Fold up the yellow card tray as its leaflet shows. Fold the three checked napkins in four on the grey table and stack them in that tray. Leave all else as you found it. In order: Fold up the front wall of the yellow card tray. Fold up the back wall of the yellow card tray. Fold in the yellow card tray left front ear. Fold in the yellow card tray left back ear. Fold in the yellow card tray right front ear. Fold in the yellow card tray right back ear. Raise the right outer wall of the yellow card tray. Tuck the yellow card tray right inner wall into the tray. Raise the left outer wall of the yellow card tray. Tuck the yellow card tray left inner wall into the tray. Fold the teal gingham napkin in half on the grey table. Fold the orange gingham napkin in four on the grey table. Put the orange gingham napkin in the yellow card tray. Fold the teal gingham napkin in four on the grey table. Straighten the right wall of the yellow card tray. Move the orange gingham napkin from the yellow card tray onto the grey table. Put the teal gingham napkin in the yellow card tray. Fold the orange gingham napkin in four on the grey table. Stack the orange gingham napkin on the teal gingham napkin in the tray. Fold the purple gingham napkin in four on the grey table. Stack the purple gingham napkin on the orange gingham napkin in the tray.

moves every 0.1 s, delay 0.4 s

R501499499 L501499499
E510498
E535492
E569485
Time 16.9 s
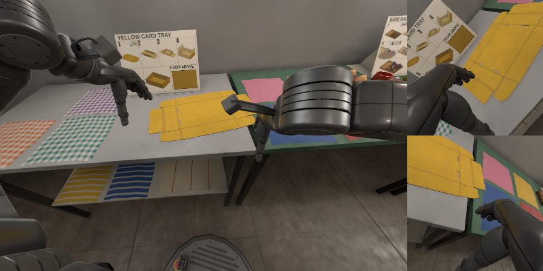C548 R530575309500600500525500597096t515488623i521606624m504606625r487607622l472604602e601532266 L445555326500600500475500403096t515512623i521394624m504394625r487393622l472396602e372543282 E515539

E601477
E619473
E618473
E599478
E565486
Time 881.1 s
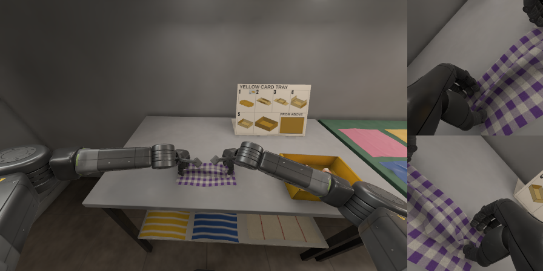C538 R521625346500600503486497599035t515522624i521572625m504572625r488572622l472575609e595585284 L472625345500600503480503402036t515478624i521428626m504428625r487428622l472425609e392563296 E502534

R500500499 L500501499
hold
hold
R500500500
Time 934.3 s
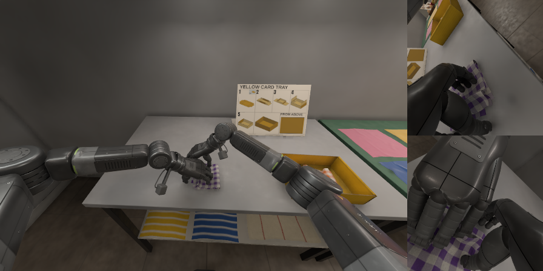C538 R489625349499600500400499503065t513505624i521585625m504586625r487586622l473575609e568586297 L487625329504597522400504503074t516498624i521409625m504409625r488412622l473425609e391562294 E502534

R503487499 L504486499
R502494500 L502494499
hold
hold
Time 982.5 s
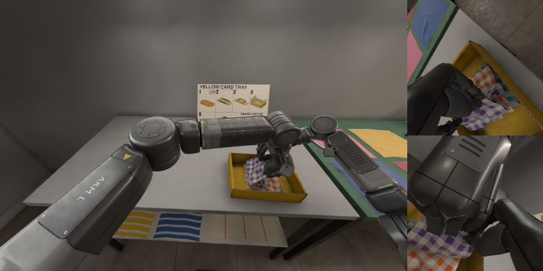C538 R554604342467594504406467511000t518540624i521554626m508549626r487547622l472549609e609586269 L552604324471592526406467512000t513457624i523450626m504451626r488454621l473451609e467550304 E502534

R503503499 L503503498500501498500
R503502499500500498500 L503502498
R504503498500500498500 L502502498500500498500
R504502498 L502503499
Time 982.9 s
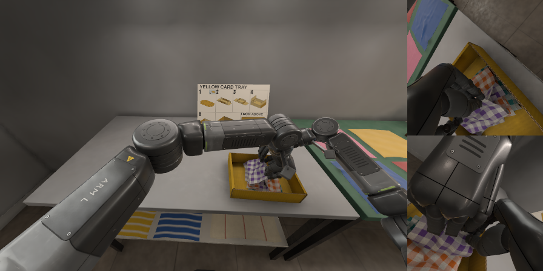C538 R556606342468595504406468512000t518540624i521554626m508549626r487547622l472549609e610586268 L554606323471592526406467512000t513457624i523450626m504451626r488454621l473451609e469551303 E502534

R503503498500501499500 L502503498500500498500
R503503498 L503503498
R503503498500500498500 L503503498
R503502498500500498500 L503503498500500499500
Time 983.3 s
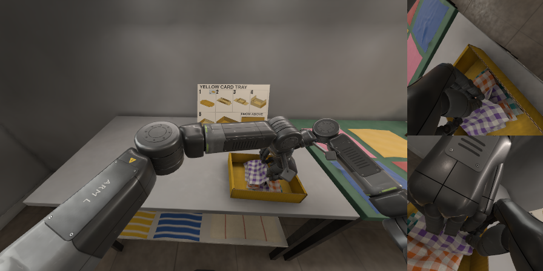C538 R558607341470595504406470513000t518540624i521554626m508549626r487547622l472549609e611586267 L556608323474593526406470514000t513457624i523450626m504451626r488454621l473451609e469553303 E502534

R503502498 L503503498500501498500
R503503498500500499500 L503503498
R504503498500500498500 L503503498500500498500
R504503498 L503502498
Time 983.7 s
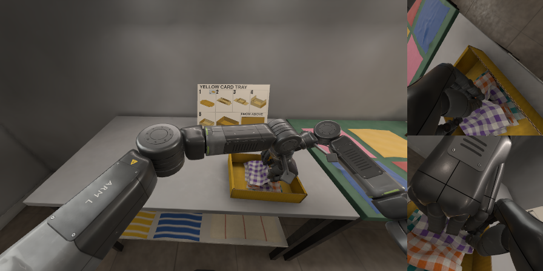C538 R559609341471596504405471514000t518540624i521554626m508549626r487547622l472549609e611587266 L557609323475593526405471513000t513457624i523450626m504451626r488454621l473451609e470554303 E502534

R503503498500501498500 L503503498500500498500
R503503498 L503503498
R503502498 L503503498500501499500
R503502499500500499500 L502502498
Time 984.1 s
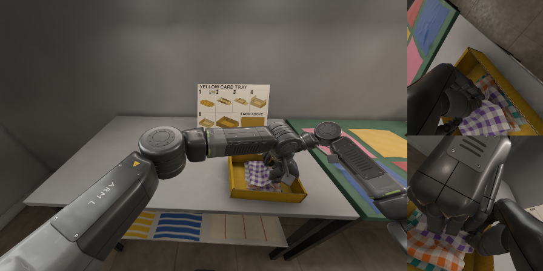C538 R561611340473596504405473514000t518540624i521554626m508549626r487547622l472549609e612586265 L559611322478594526405473514000t513457624i523450626m504451626r488454621l473451609e470555303 E502534

R502501499 L501501499500500499500
hold
hold
hold
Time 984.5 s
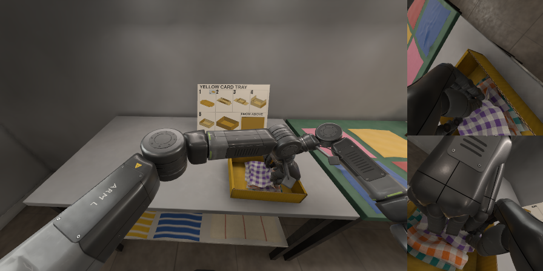C538 R563613340475597504404475515000t518540624i521554626m508549626r487547622l472549609e612587264 L561613322479594526404475515000t513457624i523450626m504451626r488454621l473451609e471557302 E502534

R499499499500500499500
R501499499 L500499498500500499500
R502499499500500499500 L502500498
R503498498500500498500 L503502498500500498500
R504499498500499498500 L504503498500499498500
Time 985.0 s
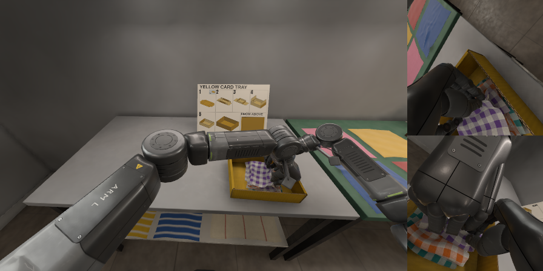C538 R564613340476597504404476514000t518540624i521554626m508549626r487547622l472549609e612587264 L561613322480595526404476515000t513457624i523450626m504451626r488454621l473451609e472557302 E502534

R504499498499499498500 L503503498
R504499499499499498500 L503502498500499498500
R503499499500499497500 L504502498
R503499499 L504502499500500498500
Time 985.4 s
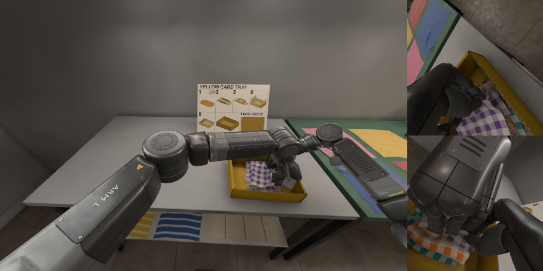C538 R565613340477597504404477514000t518540624i521554626m508549626r487547622l472549609e613586264 L562614322481595526404477515000t513457624i523450626m504451626r488454621l473451609e472558302 E502534

R504499498500499498500 L504502498500500498500
R504499498500499498500 L504501498500499497500
R503500498500499497500 L504501498e503500498
R503499499 L504501498499499498500e504500498
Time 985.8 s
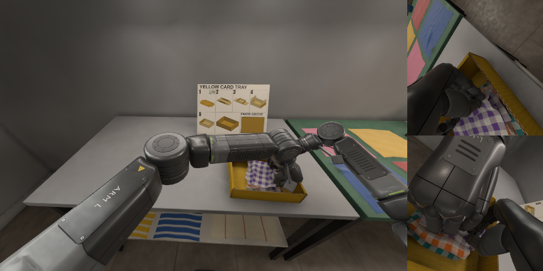C538 R567614340480598503403480513000t518540624i521554626m508549626r487547622l472549609e613585265 L564615321483595525403479513000t513457624i523450626m504451626r488453621l473451609e472559302 E502534

R503499499499499498500 L504501499499499497500
R503499499499499498500 L504500498500498497500
R503499499500499498500 L504500498500498497500
R503499498500499498500 L504500498
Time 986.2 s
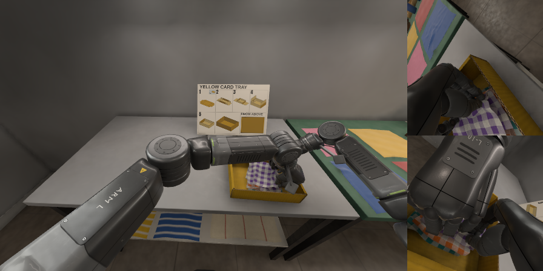C538 R569614339483599502402483512000t518540624i521554626m508549626r487547622l472549609e613585265 L566616321486596525402482513000t513457624i523450626m504451626r488453621l473451609e473560301 E502534

R503499498500499498500 L504501498500499498500
L503500498500499498500
R500499499500500499500
hold
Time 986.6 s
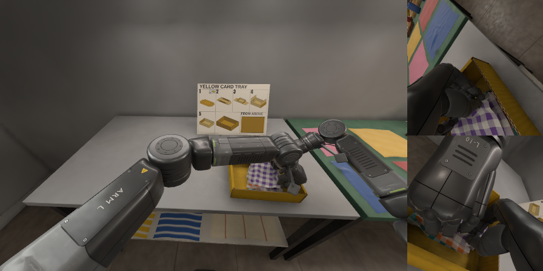C538 R570614339486599501402486511000t518540624i521554626m508549626r487547622l472549609e613584265 L568617321488596524402485511000t513457625i523450626m504451626r488453621l473451609e474560301 E502534

hold
R497496500 L497497499
R495493500500500501500 L495494499500500501500
R492489500500500502500 L492491500501500502500
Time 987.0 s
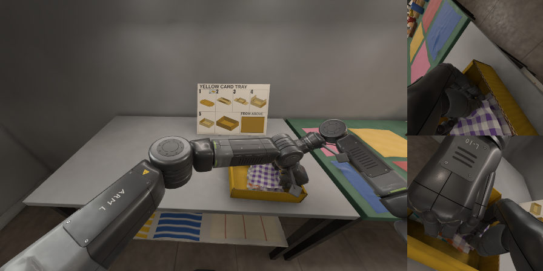C538 R572614339488599501401488510000t518540624i521554626m508549626r487547622l472549609e613584265 L570617320490597524401488510000t514457625i523450626m504451626r488453621l473451609e474561300 E502534

R491487500501500502500 L491489500501500502500
R490485500501500502500e500495502 L490487500501500502500
R489484500500500503500 L489486500501500502500
R488484500 L488486500501500502500
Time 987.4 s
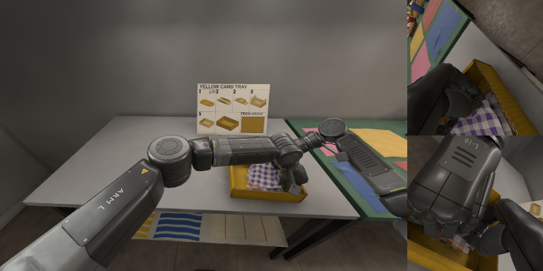C538 R571613339487599501401487510000t518540624i521554626m508549626r487547622l472549609e613583266 L569616320490597524401487510000t514457625i523450626m504451626r488453621l473451609e474561301 E502534

R488485500500499502500 L488487501502500502500
R488484500 L488486501502500502500
R489484500501500501500 L488487500502500501500
R488484500500500501500 L488486500502500501500
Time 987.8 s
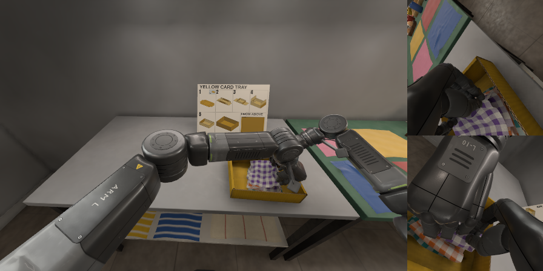C538 R568608339484599502402484510000t518540624i521554626m508549626r487547622l472549609e613582267 L566612321487596525402484510000t514457625i523450626m504451626r488453621l473451609e471558302 E502534

R488484501500499502500 L488486501502500501500
R488483501 L489486501502500501500
R489484500 L488487501502500501500
R489484500500500501500 L488487500502500501500e492489502
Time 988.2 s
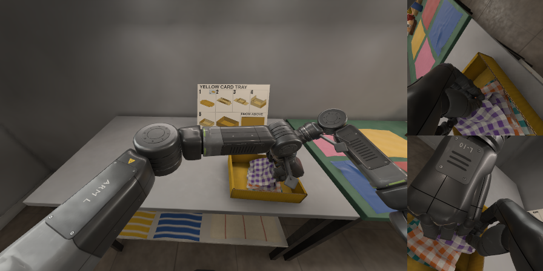C538 R563602340482598502402482509000t518540624i521554626m508549626r487547622l472549609e612581269 L561607322485595528402482509000t514457625i523450626m504451626r488453621l473451609e468554304 E502534

R488484500 L488487500502500501500e492489502
R488484500 L488486501502500500500e492490502
R488484500 L488486500e491493502
R489484500 L488486501501500500500e490491501
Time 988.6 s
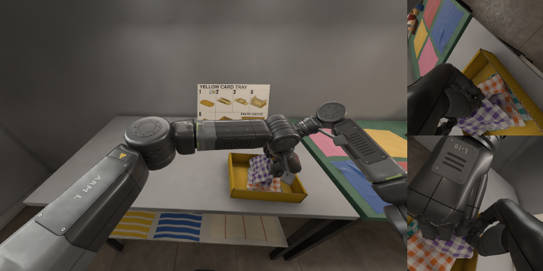C538 R558596340480598502402480508000t518540624i521554626m508549626r487547622l472549609e610580271 L557602323484594531402480509000t514457624i523450626m504451626r488454621l473451609e464550305 E502534

R488484500 L489487500501500500500e491492501
R488483500 L488486501
R488484500 L489487500501500500500
R489484500 L489487501
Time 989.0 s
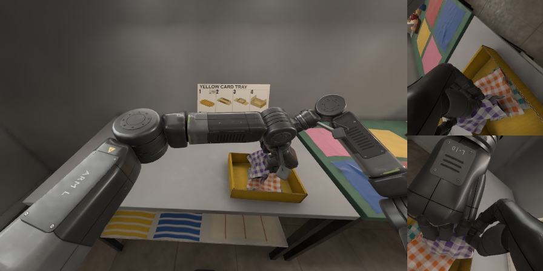C538 R554590341480598502402480509000t518540624i521554626m508549626r487547622l472549609e609578274 L552596323484593533402480508000t514457624i523450626m504451626r488454621l473451609e460546306 E502534

R489486500 L490488500501500500500
R491489500 L491490499501500500500
R494491500 L493493499
R497494499 L496496499
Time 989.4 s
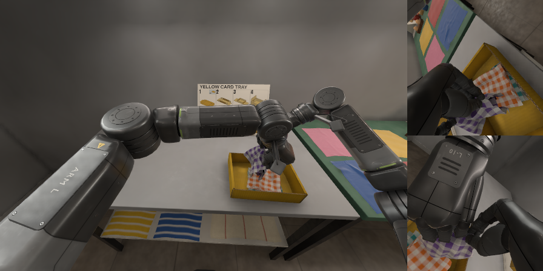C538 R550585341480598501402480509000t518540624i521554626m508549626r487547622l472549609e607576277 L549592324484592534402480508000t514457624i523450626m504451626r488454621l473451609e456543307 E502534

hold
R499498499
L499499499
hold
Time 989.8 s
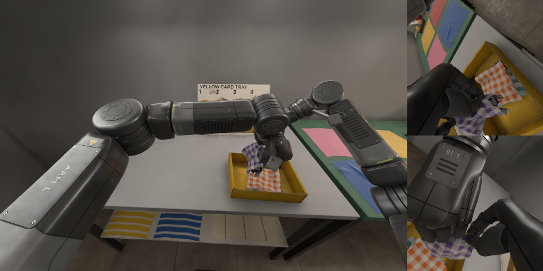C538 R547581341480598502402480509000t518540624i521554626m508549626r487547622l472549609e605575279 L545588324484592536402480508000t514457624i523450626m504451626r488454621l473451609e453541307 E502534

hold
hold
hold
hold
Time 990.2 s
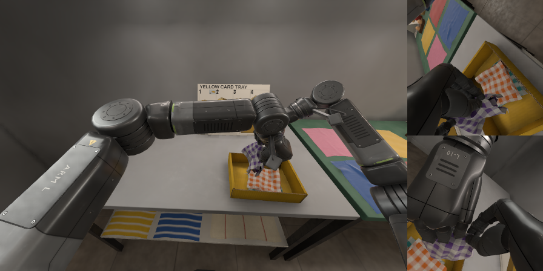C538 R547581341480598502402480509000t518540624i521554626m508549626r487547622l472549609e605574279 L545588325483592536402479508000t514457624i523450626m504451626r488454621l473451609e453541307 E502534

Lt503483494i497510496m500505497r500498501l499499500
Lt502497498i498499500m500495499r499488502l499494501
Lt502516500i498483501m500483501r499478501l497479501
Lt502525500i500474501m501476500r499477501l500474500
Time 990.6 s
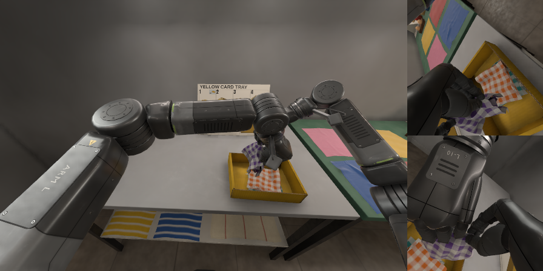C538 R547581341480598502402480509000t518540624i521554626m508549626r487547622l472549609e605574280 L545588325483592536402479508000t514457624i523450626m504451626r488454621l473451609e453541307 E502534

Lt502526500i499478499m501479499r501481499l501481499
Lt500514499m500487498r501489499l501491499
Lt500505500m500495499l501495499
hold
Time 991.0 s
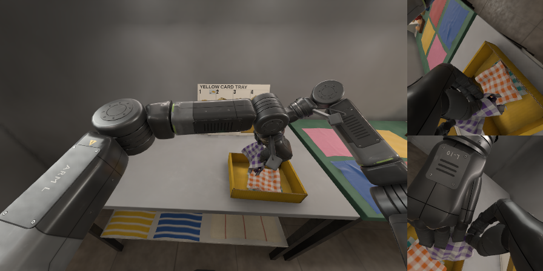C538 R547580341480598502402480509000t518540624i521554626m508549626r487547622l472549609e605574280 L545588324483592535402479508008t515464624i522441627m504441627r487438623l471438611e453541307 E502534

hold
hold
hold
L498500500
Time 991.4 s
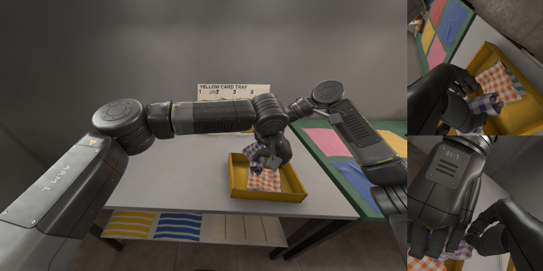C538 R547580341480598501402480509000t518540624i521554626m508549626r487547622l472549609e605574280 L545588324483592535402479508044t515483624i521424625m504424625r488424622l472423609e453541307 E502534

L498501500
L498503500
L498504501
L497505501
